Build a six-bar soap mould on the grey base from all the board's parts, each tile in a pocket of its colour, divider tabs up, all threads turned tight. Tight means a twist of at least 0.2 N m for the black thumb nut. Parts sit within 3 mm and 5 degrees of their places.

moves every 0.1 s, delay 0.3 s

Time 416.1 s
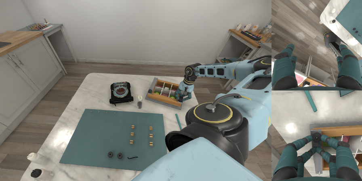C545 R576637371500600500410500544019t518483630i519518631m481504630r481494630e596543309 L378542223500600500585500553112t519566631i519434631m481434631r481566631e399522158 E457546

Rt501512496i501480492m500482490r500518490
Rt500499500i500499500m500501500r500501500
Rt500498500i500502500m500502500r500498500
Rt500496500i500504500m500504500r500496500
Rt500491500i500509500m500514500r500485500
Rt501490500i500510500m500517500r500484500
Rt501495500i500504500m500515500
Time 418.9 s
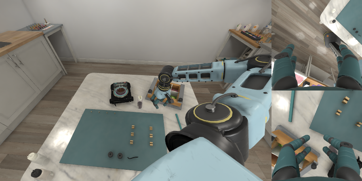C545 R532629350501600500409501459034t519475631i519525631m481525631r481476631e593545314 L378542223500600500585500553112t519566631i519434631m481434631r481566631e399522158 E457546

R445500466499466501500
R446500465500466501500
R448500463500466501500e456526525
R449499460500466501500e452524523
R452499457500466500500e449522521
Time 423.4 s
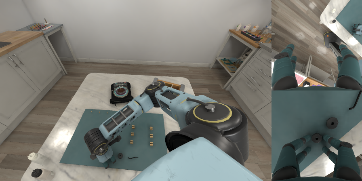C545 R462655287500600500559500419027t519480631i519523631m481521631r481477631e523585330 L378542223500600500585500553112t519566631i519434631m481434631r481566631e400522158 E457546

Rr500504500
Rt500504499i500493498m500495499r500505499
Rt500514495i500478492m500481492r500518492
Rt500522490i500466484m500470483r500529484
Rt500523488i500465481m500472482r500528483
Rt500522490i500467483m500481488r500520489
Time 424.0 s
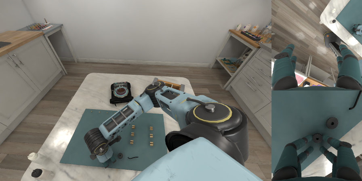C545 R462655287500600500559500419024t519482631i519521631m481515631r481483631e523585330 L378542223500600500585500553112t519566631i519434631m481434631r481566631e400522158 E457546

Rt500520492i500469485m500483490r500517491
Rt500519492m500484490r500516491
Rt500518492i500470486m500485491r500515491
Rt500517493i500472487m500486492r500514493
Rt500516493i500473488m500487493r500513493
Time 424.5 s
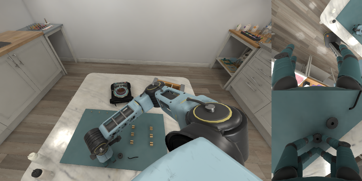C545 R462655287500600500559500419019t519484630i519519631m481504627r481494627e523585330 L378542223500600500585500553112t519566631i519434631m481434631r481566631e400522158 E457546

Rt500512495i500479492m500491495r500509495
Rt500504499i500493498m500497499r500503499
Rt500499500i500501500m500501500r500499500
Rt500497500i500503500m500503500r500497500
Rt500495500i500505500m500504500r500495500
Rt500491500i500508500m500515502r500488502
Rt500493500i500505500m500516503r500486503
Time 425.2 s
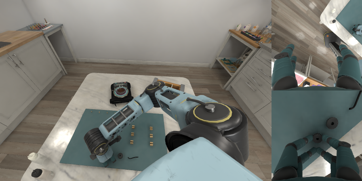C545 R462655287500600500559500419022t519483631i519521631m481505627r481492627e523585330 L378542223500600500585500553112t519566631i519434631m481434631r481566631e400522158 E457546

Ri500501500m500514503r500488503
Rm500509502r500492502
Rt500500501
Rr500497501
hold
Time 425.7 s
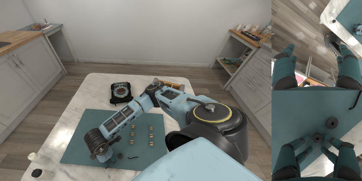C545 R462655287500600500559500419037t519474630i519528631m481521630r481479630e523585330 L378542223500600500585500553112t519566631i519434631m481434631r481566631e400522158 E457546

Rm500501500
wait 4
R501499500500505500500
R500499501500510500500
R500500501500515500500
R500500501500517500500
R500500501500516500500
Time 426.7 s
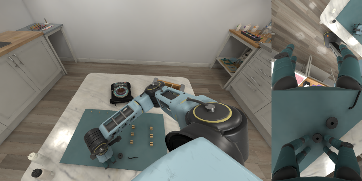C545 R462654287500600500557500418036t519474631i519526631m481526631r481474631e523585330 L378542223500600500585500553112t519566631i519434631m481434631r481566631e400522158 E457546

R500500500500513500500
R500500500500509500500
hold
hold
hold
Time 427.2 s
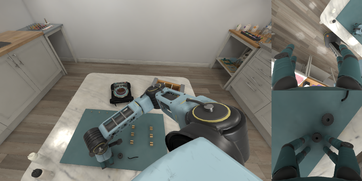C545 R461655287501600500539500408036t519474631i519526631m481526631r481474631e523587329 L378542223500600500585500553112t519566631i519434631m481434631r481566631e400522158 E457546

hold
Rt500506500i500489500m500489500r500511500
hold
Rt500506500i500495500m500495500r500506500
Rt500506500i500495500m500496500r500504500
Rt500510497i500486495m500488496r500513495
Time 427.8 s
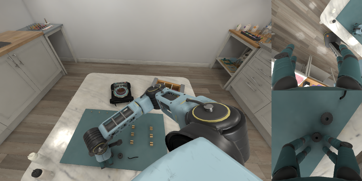C545 R461655287501600500536500407029t519477631i519522631m481521631r481478631e523587329 L378542223500600500585500553112t519566631i519434631m481434631r481566631e400522158 E457546

Rt500518492i500472486m500475488r500526487
Rt500521490i500466481m500471484r500529483
Rt500517492i500471485m500484490r500516490
Rt500515493i500474487m500487493r500512493
Rt500514494i500475488m500488494r500511494
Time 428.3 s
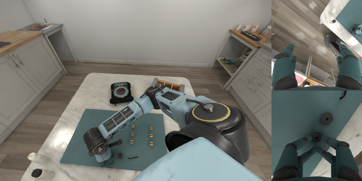C545 R461655287501600500536500407020t519482631i519518631m481506627r481495627e523587329 L378542223500600500585500553112t519566631i519434631m481434631r481566631e400522158 E457546

Rt500515494i500474487m500488493r500512493
Rt500517493i500471485m500485491r500515491
R502497500
R502488500
R502475501i500470484e499489507
R503456503e499481511
R505440507500501500500
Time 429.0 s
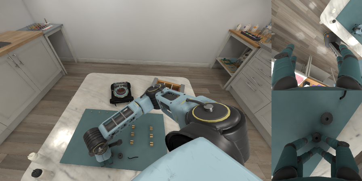C545 R461654287501600500536500407019t518482630i519517631m481506627r481495627e523587329 L378542223500600500585500553112t519566631i519434631m481434631r481566631e400522158 E457546

R511430515
R518429525500502500500
R528440540500504500500
R537455552500505499500
R544473561500506499500
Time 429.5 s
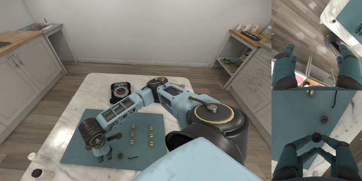C545 R463636289500600500535500406019t518482630i519517631m481506627r481495627e525580334 L378542223500600500585500553112t519566631i519434631m481434631r481566631e400522158 E457546

R549486565500507499500
R553494565500507499500
R558498562501507500500
R564500555501507500500
R568500548501507499500
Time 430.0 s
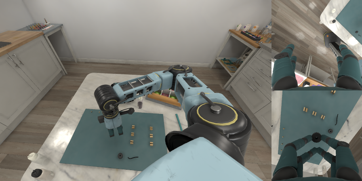C545 R477619310500600500529500404019t518482630i519517631m481506627r481495627e547568339 L378542222500600500585500553112t519566631i519434631m481434631r481566631e399522158 E457546

R566498540501507499500
R560496531501506499500
R546494522
R532493515501503500500
R518494508
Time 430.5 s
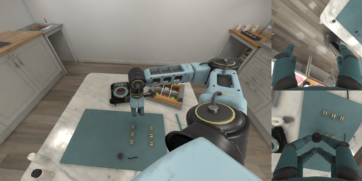C545 R502619332500600500519500402019t518482630i519517631m481506627r481495627e578556329 L378542222500600500585500553112t519566631i519434631m481434631r481566631e399522158 E457546

hold
R503499500500500499500
hold
R501500499
hold
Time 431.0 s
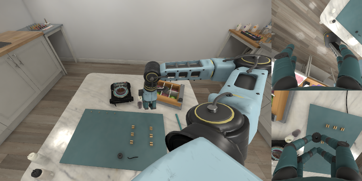C545 R515617339500600501515501401019t518482630i519517631m481506627r481495627e588548320 L378542223500600500585500553112t519566631i519434631m481434631r481566631e399522158 E457546

hold
hold
hold
R500500498
hold
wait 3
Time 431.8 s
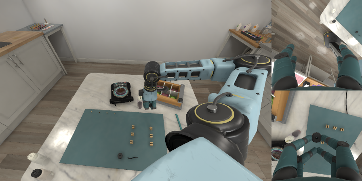C545 R515617338501600500515500401019t518482630i519517631m481506627r481495627e588548320 L378542223500600500585500553112t519566631i519434631m481434631r481566631e399522158 E457546

B498500500
B494500502
R501499499 B487499504
B479499505
B472498507
B465498509
